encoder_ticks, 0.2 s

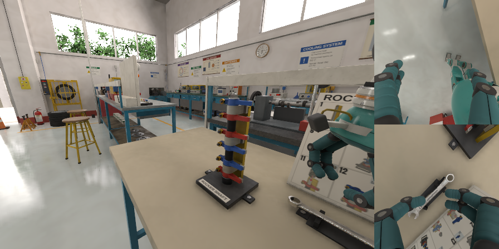R joints 83 74 -81 113 88 -68 59, 445 -242 106, 10 9 -99, 99 -3 10, 33, tips 0 -28 129, 12 22 131, -12 22 131. L joints 91 115 -54 126 -58 102 -42, 271 381 343, 0 1 -100, 16 -99 -1, 126, tips 0 75 145, 12 -74 147, -12 -74 147. Torso joints 479. Base. Head 5 15. Camera 201 8 282, 96 8 -26, 9 -100 0
2994,2893,1129,3329,3048,1276,2716,33,0,-28,129,12,22,131,-12,22,131,3079,3355,1431,3482,1386,3205,1570,126,0,75,145,12,-74,147,-12,-74,147,479,0,0,2048,2104,2217

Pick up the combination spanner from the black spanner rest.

2984,2875,1104,3308,3042,1262,2948,28,0,-22,129,12,22,131,-12,22,131,3076,3352,1428,3481,1383,3203,1570,126,0,75,145,12,-74,147,-12,-74,147,480,0,0,2048,2103,2217
